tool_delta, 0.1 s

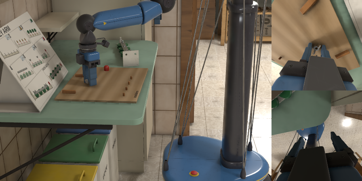R 102 466 2174, 0 100 0, 13 0 99, 94. L -190 573 1581, 0 100 0, -56 0 83, 34. Base. Camera 597, -1 36 93, 100 2 0

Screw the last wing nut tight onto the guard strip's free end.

R500500500 L500500500500500500475 B500500500
